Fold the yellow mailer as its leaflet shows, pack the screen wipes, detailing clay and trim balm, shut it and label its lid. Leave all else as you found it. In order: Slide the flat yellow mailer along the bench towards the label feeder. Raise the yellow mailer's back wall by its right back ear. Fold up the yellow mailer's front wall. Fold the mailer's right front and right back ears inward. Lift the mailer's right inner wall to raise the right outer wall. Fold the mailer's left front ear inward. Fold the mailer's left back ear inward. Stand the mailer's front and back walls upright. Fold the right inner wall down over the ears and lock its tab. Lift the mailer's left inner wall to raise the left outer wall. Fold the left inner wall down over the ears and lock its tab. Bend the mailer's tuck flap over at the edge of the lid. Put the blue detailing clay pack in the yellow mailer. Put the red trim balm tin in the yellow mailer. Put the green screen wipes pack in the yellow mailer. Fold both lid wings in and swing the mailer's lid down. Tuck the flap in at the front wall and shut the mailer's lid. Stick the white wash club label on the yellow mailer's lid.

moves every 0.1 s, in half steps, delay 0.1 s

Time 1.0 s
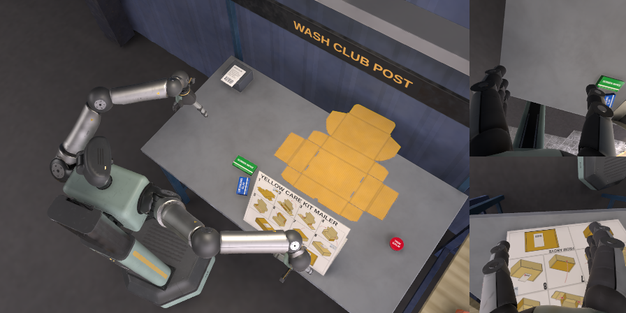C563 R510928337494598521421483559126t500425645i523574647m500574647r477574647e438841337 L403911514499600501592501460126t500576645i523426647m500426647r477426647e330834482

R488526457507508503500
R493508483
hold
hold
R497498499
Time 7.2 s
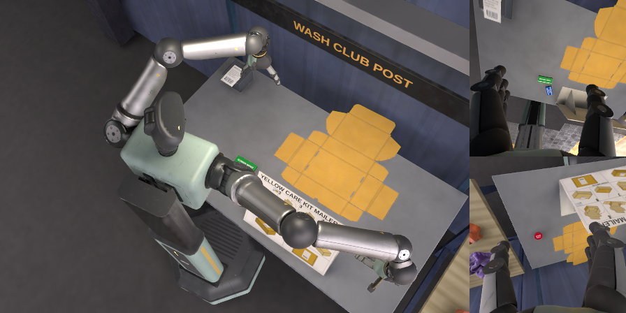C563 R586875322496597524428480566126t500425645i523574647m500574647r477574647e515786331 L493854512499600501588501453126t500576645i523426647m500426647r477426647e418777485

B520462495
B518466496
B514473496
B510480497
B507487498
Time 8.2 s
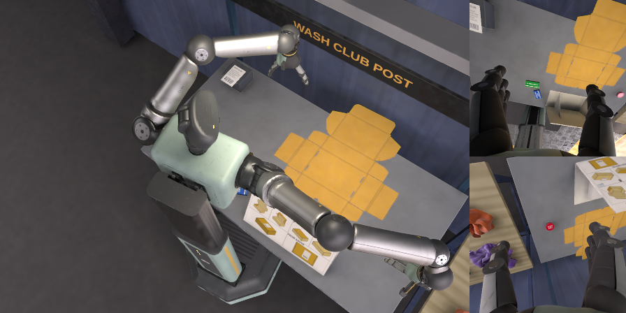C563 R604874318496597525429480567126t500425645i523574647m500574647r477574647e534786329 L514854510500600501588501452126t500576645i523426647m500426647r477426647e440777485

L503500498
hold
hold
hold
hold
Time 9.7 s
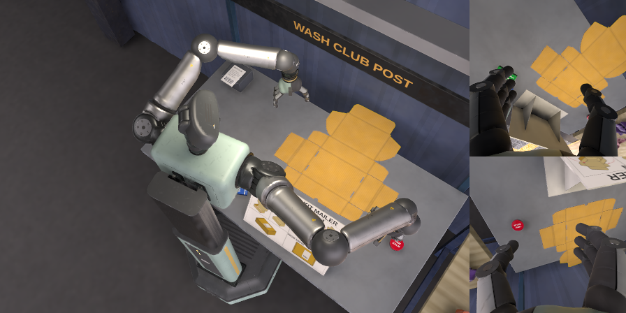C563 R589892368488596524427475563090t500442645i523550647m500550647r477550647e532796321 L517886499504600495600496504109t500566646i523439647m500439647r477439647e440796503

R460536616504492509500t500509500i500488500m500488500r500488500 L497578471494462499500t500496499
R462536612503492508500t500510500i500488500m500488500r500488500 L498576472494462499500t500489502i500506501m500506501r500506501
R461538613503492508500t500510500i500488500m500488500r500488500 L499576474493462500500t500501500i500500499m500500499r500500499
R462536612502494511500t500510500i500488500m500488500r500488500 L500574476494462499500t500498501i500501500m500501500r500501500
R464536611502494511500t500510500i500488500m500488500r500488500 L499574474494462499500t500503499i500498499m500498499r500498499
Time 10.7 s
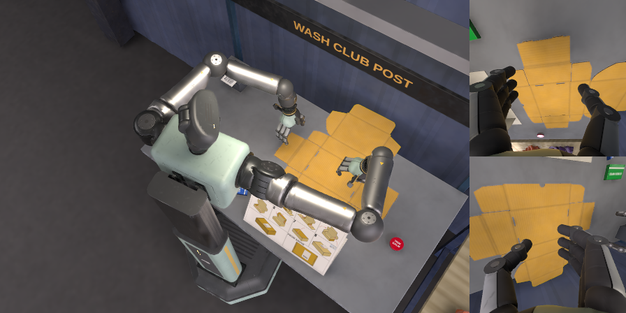C563 R570914432467591526425458551039t500467645i523524647m500524647r477524647e565827347 L518930485510599488572501570104t500561645i523440647m500440647r477440647e444831509

R461536613503494508500t500508498i500495499m500495499r500495499 L498576482494472499500
R461536613503494508500t500501500i500499500m500499500r500499500 L497574485496482501500
R464536614504492507500t500504500e523570605 L498566489498492501500
R465536613504492507500t500504501e513564609 L498558494
R464538611506494508500t500506499i500498500m500498500r500498500e503562609 L496546498
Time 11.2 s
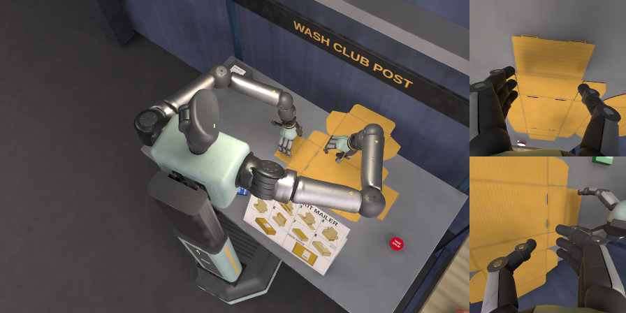C563 R560924464458587526425451545032t500473645i523522646m500522646r477522646e573848375 L519950482511598486560504580104t500561645i523440647m500440647r477440647e445845506

R463542609504494509500t500514496i500493498m500493498r500493498e494556613 L496538498
R462546612503496505500t500501500i500501500m500501500r500501500 L496532498
R465550606502498503500 L496528501
R467554597 L496522498
R471554585502500499500 L498516497
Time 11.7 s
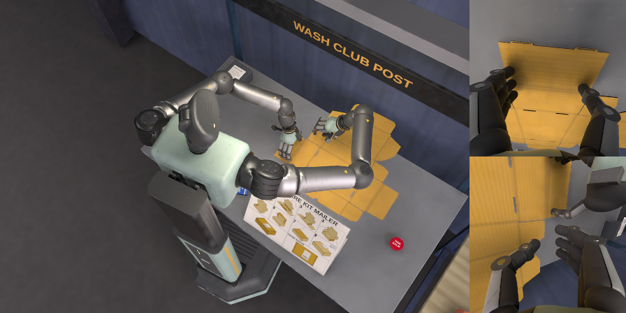C563 R550938494452584526427445541027t500477644i523522646m500522646r477522646e568861405 L519958482512598487560503580104t500561645i523440647m500440647r477440647e446850504

R477548566 L496518498
R485536546 L496522498
R492520524
hold
Li500502501
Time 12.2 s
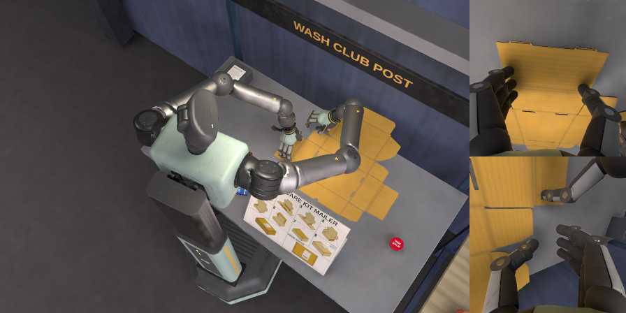C563 R546947505452584526427446541029t500476645i523522646m500522646r477522646e562865418 L519958482512599488560503580104t500561645i523439646m500440647r477440647e447851503

hold
R500498500 Lt500501501
hold
R501498502 Lt500501501
R502498503 Li500503502
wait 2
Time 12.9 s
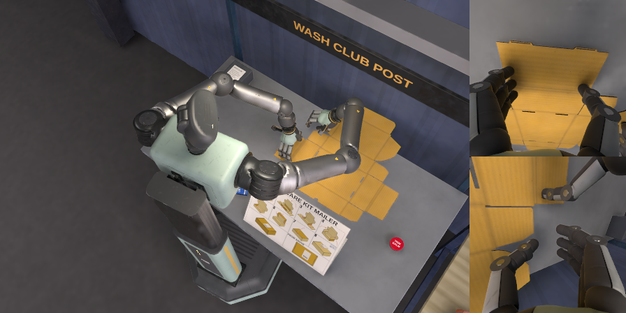C563 R547946505453584527427446541029t500476645i523522646m500522646r477522646e562865418 L519958482512599488560502580104t500561645i523439646m500440647r477440647e447851503

Lt500502501
hold
L491518501i500503502
L482514510
L471510522e480498521
L455510537t500501500
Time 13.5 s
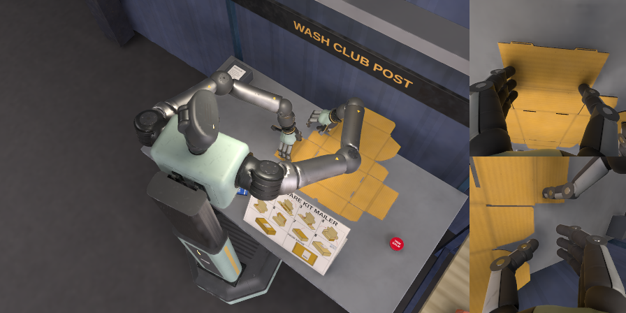C563 R547947505452584527427445541029t500476645i523522646m500522646r477522646e563865418 L517958483512598487561503580106t500563646i523439647m500440647r477440647e445850505

L442510546t500499500i500501500
L431510551498498501500t500494500m500502500r500502500
L425510558t500490501i500504500m500504501r500504501
R499498498 L421510558t500488502m500505501r500505501
L423506557498498501500t500499500i500501500m500499500r500499500
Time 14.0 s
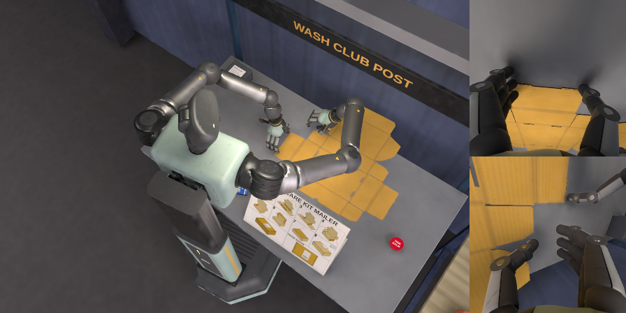C563 R547946506453584527427446541029t500476645i523522646m500522646r477522646e563865418 L501958497513598487560503580099t500559645i523440647m500443647r477443647e430847517

L419506555499496503500t500502499
L417506556t500504499e438488533
L418506553498496501500t500503499e438488530
L419504552498496501500i500502500
L415504550498496501500
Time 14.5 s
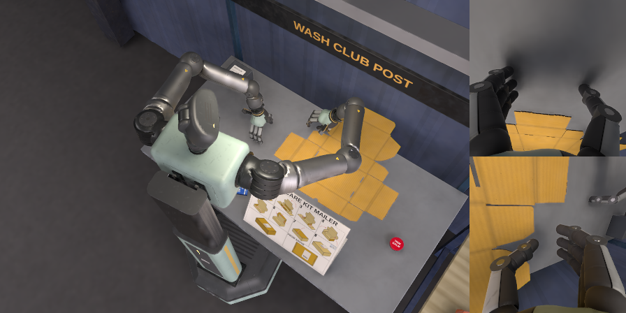C563 R547946505452584527427446541029t500476645i523522646m500522646r477522646e563865418 L481959511512598487557503582105t500563644i523438646m500441647r477441647e412844527

L414504548498496501500i500503500
L416504547498496501500
L413504547501494502500t500499501
L413504542501494502500t500498501
L413504542498494501500e437488506
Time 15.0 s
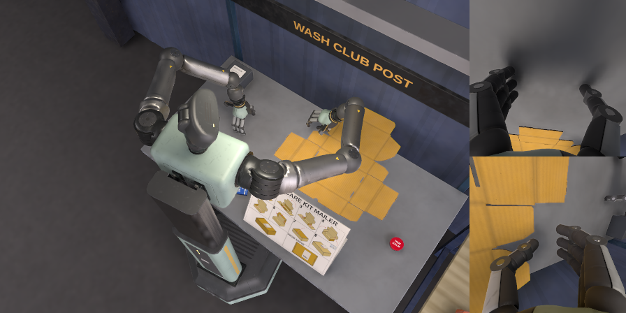C563 R547946505452584527427446541029t500476645i523522646m500522646r477522646e563865418 L459959523513598488554503584106t500564644i523440646m500440647r477440647e391841531

L418504539498494501500t500497501i500502501
L426504533498494501500t500496501
L434504528498494501500e443510498
L447506521t500496501e453518495
L458506514498496501500
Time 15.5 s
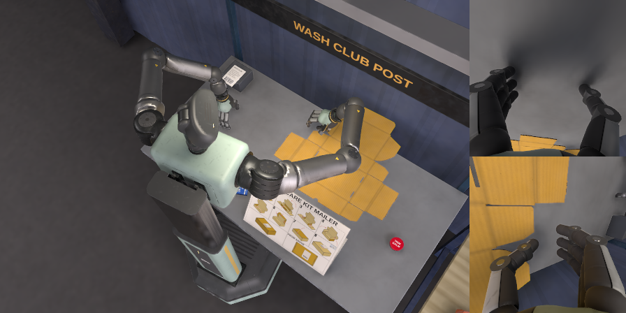C563 R547946505452584527427446541029t500476645i523522646m500522646r477522646e563865418 L442959532514598488550503587105t500563645i523440647m500440647r477440647e375840531

L471506507
Lt500496501
L490506500
hold
hold
R520498477491510497500t500496500i500504500m500504500r500504500 L496480498
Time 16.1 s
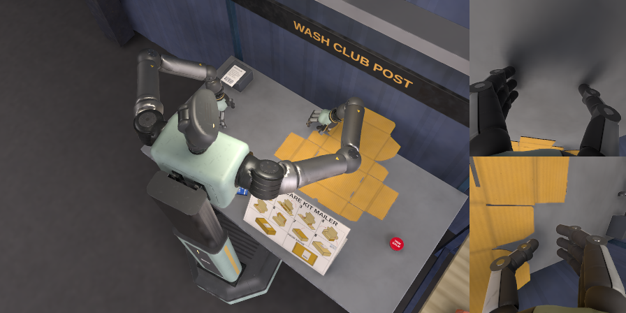C563 R547946505452584527427446541029t500476645i523522646m500522646r477522646e563865418 L439958533514598489549503587104t500562645i523440647m500440647r477440647e372840530

R548498453482522495500t500492500i500508500m500508500r500508500 L499456496499498503500
R565498435477532494500t500489500i500511500m500511500r500511500e521476467 L519448489499488503500t500499500i500499500
R578500423473538492500t500488500i500512500m500512500r500512500e523470465 L538456481498476504500t500502500
R585502419473540492500t500488500i500512500m500512500r500512500e521470467 L545474477497462507500
R587504417474542491500t500487500i500512500m500512500r500512500e520470465 L544490480497452509500
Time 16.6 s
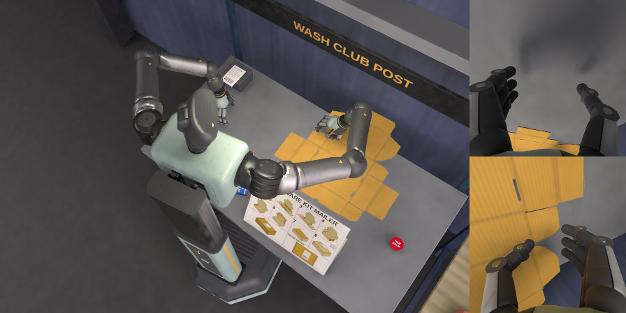C563 R563947490464591521438460568051t500465645i523534646m500534646r477534646e568859407 L444949531513599489536505593102t500560646i523441647m500440647r477440647e375836531

R587502417475542488500t500487500i500512500m500512500r500512500e515474466 L541500482498450511500
R585502416477542487500t500487500i500512500m500512500r500512500 L541500479500450510500
R584502414479540487500t500487500i500512500m500512500r500512500 L541500479500448507500
R588500412479540487500t500487500i500512500m500512500r500512500 L540500478500448507500
R589498413481542486500t500486500i500512500m500512500r500512500 L540500480500448507500
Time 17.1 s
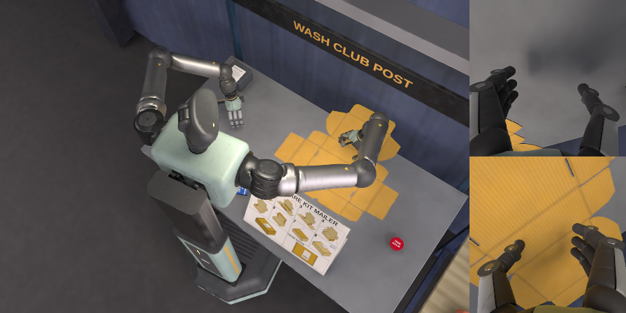C563 R588948467480597511468483593085t500448645i523551647m500551647r477551647e572854396 L456949526508599493488508599103t500561646i523440647m500440647r477440647e387841531

R584500414485540486500t500487500i500512500m500512500r500512500 L540502480500448507500
R587498410487540485500t500490500 L540502480500448507500e553514493
R583496412487538485500 L540500480502450506500e552512491
R581494409488534486500 L541500479502448506500e553516489
R577494407492526488500t500499500 L540500480502448506500e552516487
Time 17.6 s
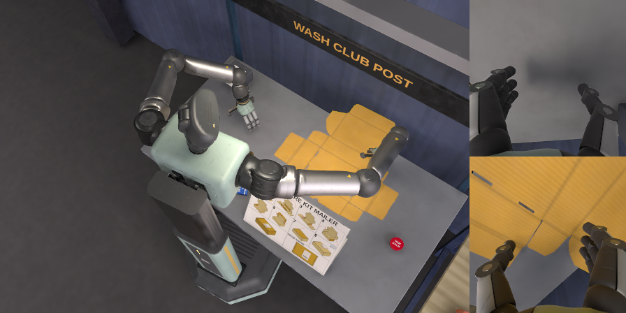C563 R613948443496600503505498600113t500434645i523564647m500564647r477564647e573850387 L468949521504600496443505582103t500561646i523440647m500440647r477440647e401845529

R572500406496516493500 L541500482503448505500
R561512415 L541500479503450505500
R538532445 L537500480502462503500
R513548477 L530500484501478502500
R499544496 L518502490500490500500
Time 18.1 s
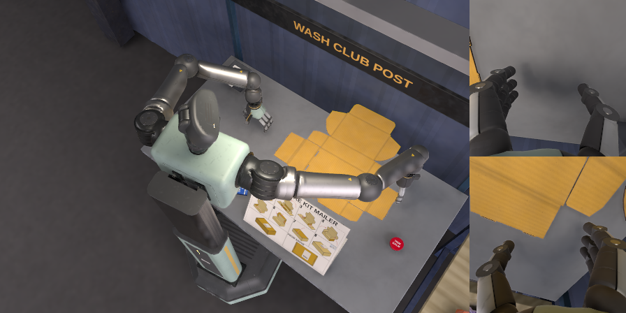C563 R630953422499600500514500599114t500433645i523564647m500564647r477564647e573853387 L480949515501600500414501551103t500561646i523440647m500440647r477440647e413849525

R494532499
R492518503501500497500
R488512503
R483506507
R476504511
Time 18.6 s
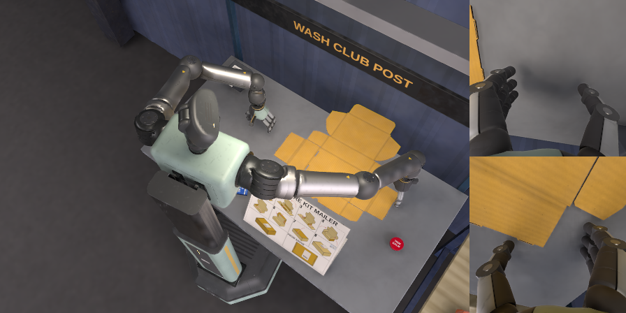C563 R629960423501600501515499599115t500433645i523565647m500565647r477565647e572856388 L481950515501600500413501548103t500561646i523440647m500440647r477440647e414849525

R473504518
R467504522
R465504524t500502500 L497498499
R468504524t500503500
R478504515
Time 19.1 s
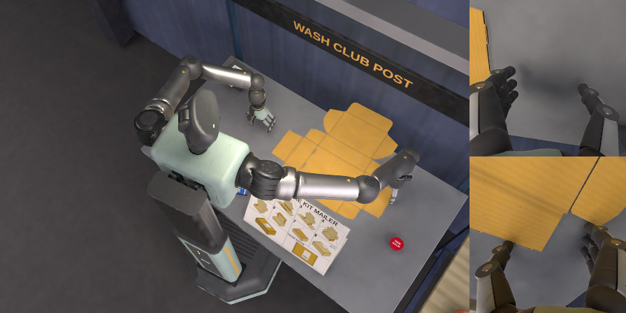C563 R623960428501600501515499599116t500432644i523565647m500565647r477565647e572855385 L481950515501600499413501549103t500561646i523440647m500440647r477440647e414849525

R487504506t500503501
Rt500503501
hold
Rt500504501
hold
L497498499
L496498501
Rt500504502
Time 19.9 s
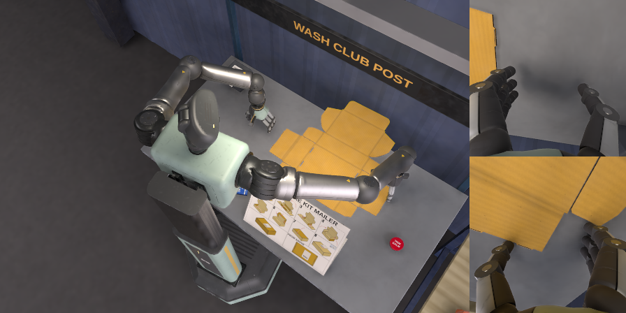C563 R622960429501600501515499599115t500432644i523565647m500565647r477565647e572855385 L481950515501600500413501549103t500561646i523440647m500440647r477440647e414849525

hold
Rt500505502 L499498498
hold
R489506505
R480506513498498501500
R469506526
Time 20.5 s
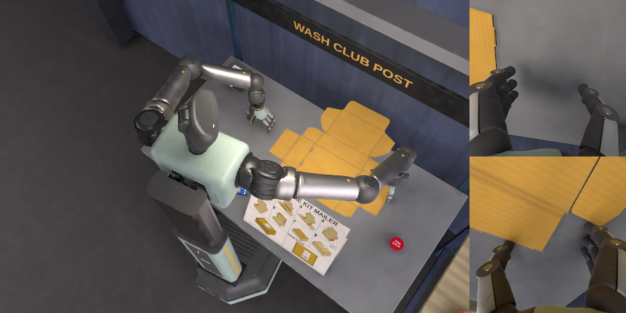C563 R621960430501600500515500599115t500433645i523565647m500565647r477565647e572855385 L481949515501600500413501549103t500561646i523440647m500440647r477440647e414849525

R460506537500496500500
R449508549
R438508559499496503500i500499500
R431508566499496503500t500505501
R427508571498496501500
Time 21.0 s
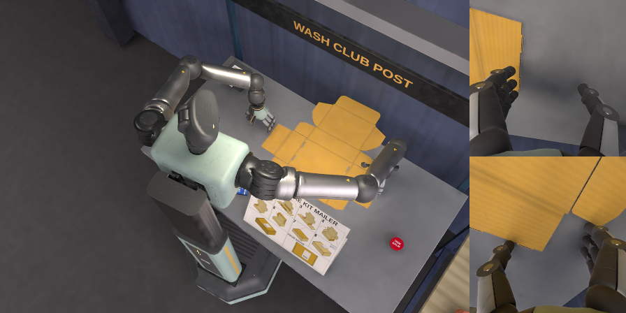C563 R610960442500600500512500599114t500433645i523565647m500565647r477565647e571857388 L481949515501600500413501549103t500561646i523440647m500440647r477440647e414849525

R424508570498494501500
R422508570500494500500t500504500m500499500e494516545
R421508568498494501500e491514547
R422508567499494503500
R421508565
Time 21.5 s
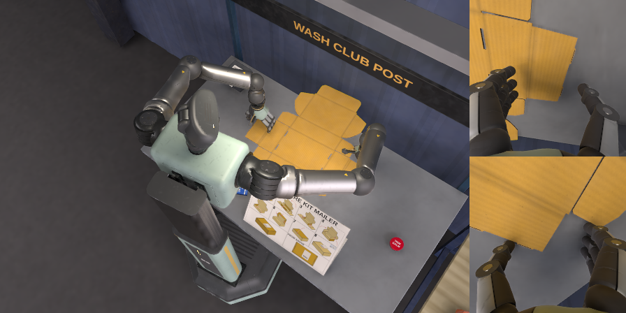C563 R591960461501600500508500600113t500434645i523565646m500565646r477565647e570860397 L481949515501600500413501549103t500561646i523440647m500440647r477440647e414849525

R419508566498494501500t500503501
R418506565
R419508562498494501500
R419508559498494501500r500499500e478514561
R418508558498494501500t500503501e479502565
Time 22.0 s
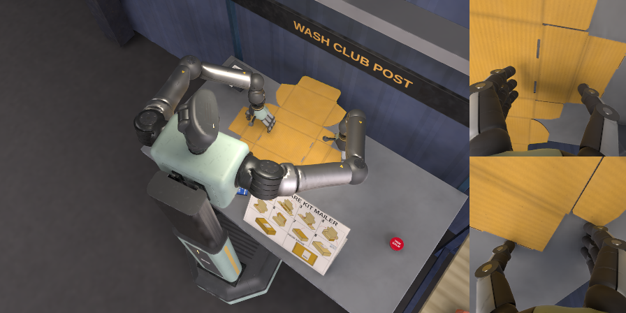C563 R571960478500600501504499600113t500434645i523565646m500565646r477566646e565864410 L481949515501600500413501549103t500561646i523440647m500440647r477440647e414849525

R430508550i500500501e478500561
R440508543498496501500m500500501
R449508535i500500501
R461508524r500499501e485496539
R475498512498498501500e493488529
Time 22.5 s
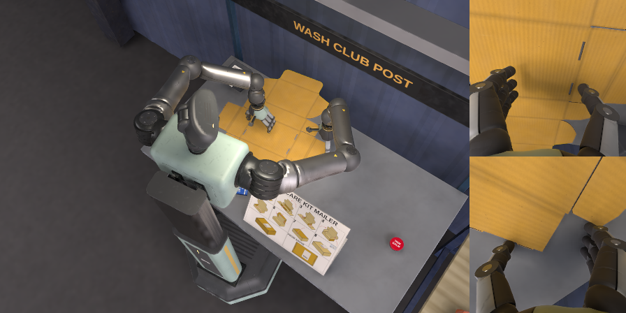C563 R557960490500600501501499600115t500433645i523566647m500566647r477565646e562864422 L481949515501600500413501549103t500561646i523440647m500440647r477440647e414849525

R488484503t500503502e500482514
R496478498m500499500e504482509
Rt500499500r500501500
R498492497t500498499i500500499
R499496498
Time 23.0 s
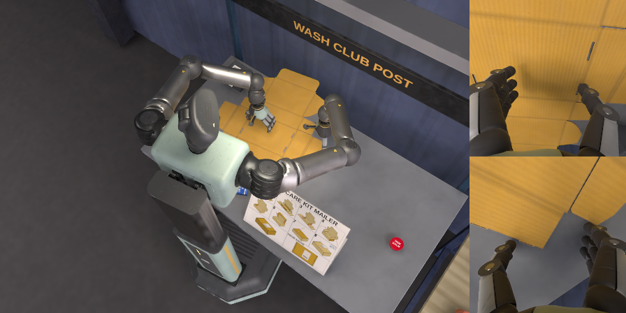C563 R555957491500600500500500600111t500436646i523565647m500565647r477565647e563860423 L481949515501600500413501549103t500561646i523440647m500440647r477440647e414849525

Rt500498499
R497498502501494502500t500502500i500498500m500498500r500498500
R493494507504486507500t500506499i500495500m500494499r500494499
R494492509506480508500t500510499i500491500m500491499r500491499
R494492509508478509500t500510500i500489500m500490500r500490500
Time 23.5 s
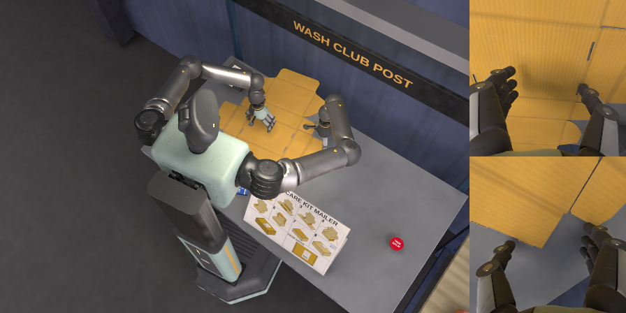C563 R554957492496600502493498600106t500437645i523562647m500561647r477561647e563860422 L481949515501600499413501549103t500561646i523440647m500440647r477440647e414849525

R492492510509478510500t500508500i500489500m500489500r500489500
R491492508508478509500t500506500i500489500m500489500r500489500
R492492510508478509500t500506500i500488500m500488500r500488500
R492492510508478509500t500506500i500488500m500488500r500488500
R494490509510478508500t500507500i500488500m500488500r500488500
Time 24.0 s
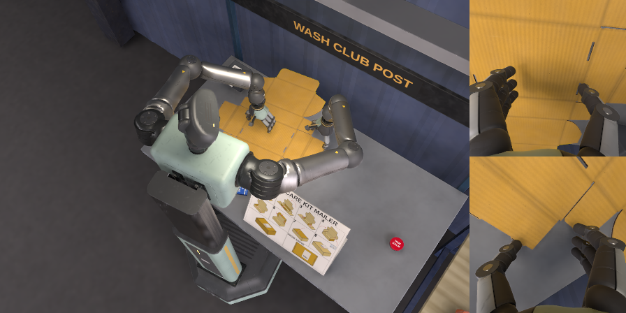C563 R553955495487599508472489595080t500447645i523545646m500545646r477545647e564859420 L481949515501600500413501549103t500561646i523440647m500440647r477440647e414849525

R494490509511478509500t500508500i500488500m500488500r500488500
R493492507511478509500t500509500i500488500m500488500r500488500
R493492507510478508500t500510500i500488500m500488500r500488500
R493492507512478507500t500510500i500490500m500494500r500490500
R493492507513478508500t500511500i500495500m500495500r500495500
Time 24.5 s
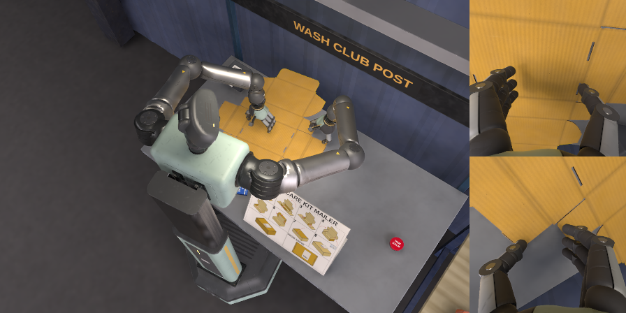C563 R551953498477596513454477586052t500458645i523528647m500528647r477528647e565859418 L481949515501600500413501549103t500561646i523440647m500440647r477440647e414849525

R494492506513478508500t500511500i500496500m500496500r500496500
R494492506512480507500t500512500
R494492506512480507500t500503500m500498500r500497500
R494492506513480505500t500512497i500492498m500492498r500493498
R494490506516480506500t500502500i500499500m500499500r500499500
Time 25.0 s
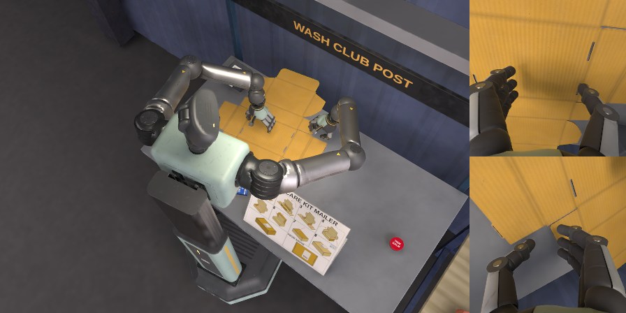C563 R550951500467592519440464572035t500470645i523523646m500523647r477523647e566858417 L481949515501600500413501549103t500561646i523440647m500440647r477440647e414849525

R494492506516480506500t500505500i500501500m500501500r500501500
R494492506514480507500t500507499i500499500m500498500r500499500
R494492506513480505500t500501501i500502501m500502501r500502501
R494492506515480504500r500502500
R494492506518480505500t500498501
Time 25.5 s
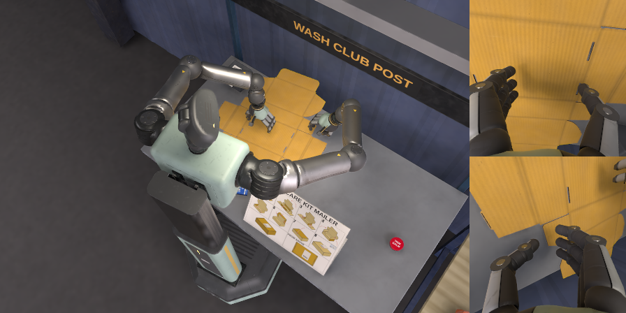C563 R549950502457587524430452553026t500477644i523521646m500521646r477521646e566858417 L481949515501600500413501549103t500561646i523440647m500440647r477440647e414849525

R494492506515484504500
R497492509i500501500m500501500
R497494509503498501500
hold
hold
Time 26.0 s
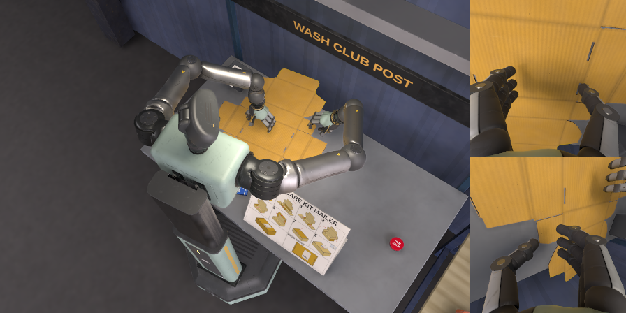C563 R549948505453584527427445541030t500476645i523523647m500523647r477523646e565858417 L481950515501600500413501549103t500561646i523440647m500440647r477440647e414849525

hold
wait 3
R493496497
hold
hold
hold
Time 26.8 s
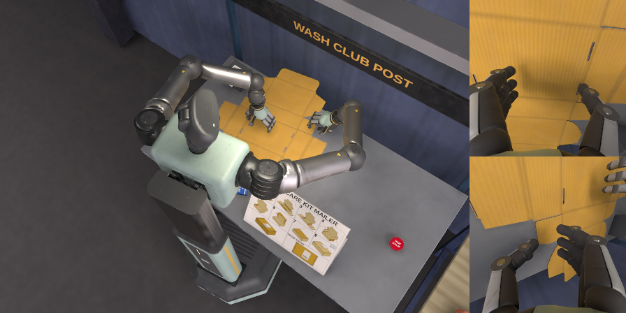C563 R548948504453584527427445542030t500476645i523523647m500523647r477523646e566858417 L481950515501600500413501549103t500561646i523440647m500440647r477440647e414849525

R493518500 L500522500
R489536502 L503544501500502500500
R489540502499498498500 L503546501
R492532503 L500538500
R486520505 L497528499
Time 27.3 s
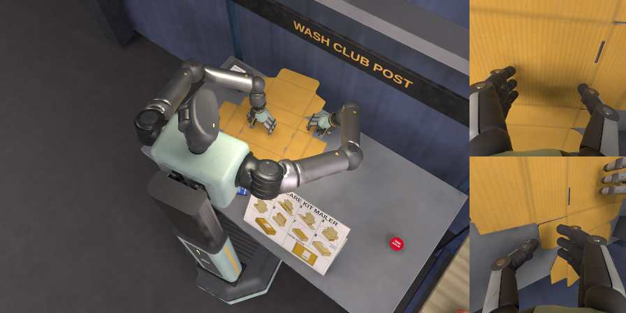C563 R547955505453584526427446541030t500476645i523523647m500523647r477523646e563862420 L482958515500600499413501549103t500561646i523440647m500440647r477440647e416854523

R480508509e491502516 L494522499
R470506516 L494524499t500499500
R466502521 Lm500499500
R474496515499500498500t500497501 Lt500499500i500499500r500498500
R477492513498500497500 Lt500498500m500498500
